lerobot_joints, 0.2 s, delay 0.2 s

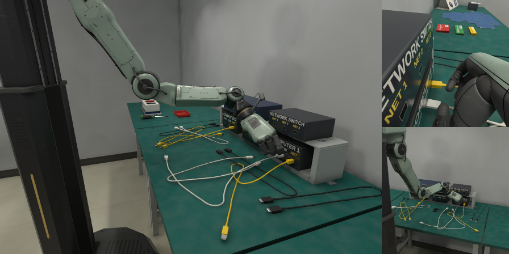R joints 0 25 62 -40 -62 110, 761 -110 872, 50 4 -86, 4 -100 -2, 15, tips 22 33 129, 23 82 131, 8 53 89, -13 49 79. Torso joints 758. Base. Camera 392 -837 1211, 6 95 -30, 100 -7 -2
{"j1.pos": -0.4, "j2.pos": 24.7, "j3.pos": 62.2, "j4.pos": -40.5, "j5.pos": -62.4, "j6.pos": 109.9, "grip.pos": 13, "thumb_x.pos": 22.4, "thumb_y.pos": 32.8, "thumb_z.pos": 128.6, "index_x.pos": 23.0, "index_y.pos": 81.6, "index_z.pos": 130.9, "middle_x.pos": 8.3, "middle_y.pos": 52.6, "middle_z.pos": 89.0, "ring_x.pos": -13.4, "ring_y.pos": 48.7, "ring_z.pos": 79.4, "t1.pos": 757.6, "forward.pos": 0.0, "left.pos": 0.0, "turn_left.pos": 0.0}

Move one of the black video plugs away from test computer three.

{"j1.pos": 2.9, "j2.pos": 14.9, "j3.pos": 80.6, "j4.pos": -27.7, "j5.pos": -59.3, "j6.pos": 85.5, "grip.pos": 13, "thumb_x.pos": 22.4, "thumb_y.pos": 32.5, "thumb_z.pos": 128.6, "index_x.pos": 23.0, "index_y.pos": 80.8, "index_z.pos": 130.4, "middle_x.pos": 8.3, "middle_y.pos": 52.6, "middle_z.pos": 89.1, "ring_x.pos": -13.4, "ring_y.pos": 48.7, "ring_z.pos": 79.5, "t1.pos": 757.6, "forward.pos": 0.0, "left.pos": 0.0, "turn_left.pos": 0.0}
